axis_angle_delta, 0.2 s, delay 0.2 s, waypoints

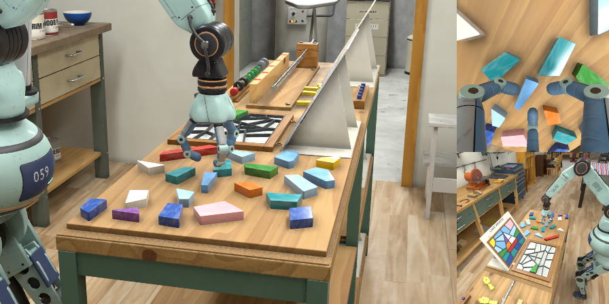R 479 -15 57, 0 0 -100, 100 6 0, 48, tips 0 -32 133, 28 16 133, -28 16 133. Base. Camera 855 -1368 519, -23 93 -30, 97 25 0

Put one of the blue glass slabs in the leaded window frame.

position: 0.3 -3.0 -0.8; rotation: -0.96 -0.18 -0.21 0.5; gripper: 4.7; thumb: 0.0 0.0 0.0; index: -0.1 0.0 0.0; middle: 0.0 0.0 0.0
base: -0.1 0.0 0.0
